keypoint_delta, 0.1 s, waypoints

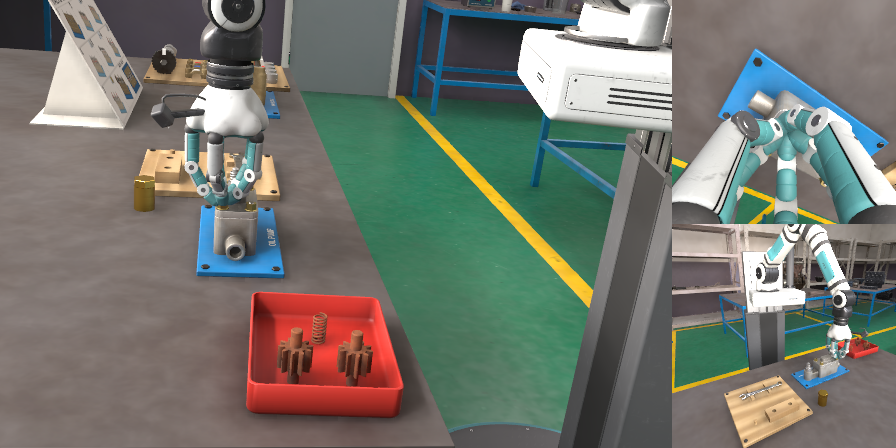R -118 349 1012, 0 100 0, 20 0 98, 1, tips 0 -7 144, 9 -8 145, 6 8 145, -2 7 144, -8 -1 144. Camera 441, 3 35 94, 100 -9 0

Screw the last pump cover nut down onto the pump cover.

R500504498476500496524500505t500518487i473514478m484477478r514476478l525506480
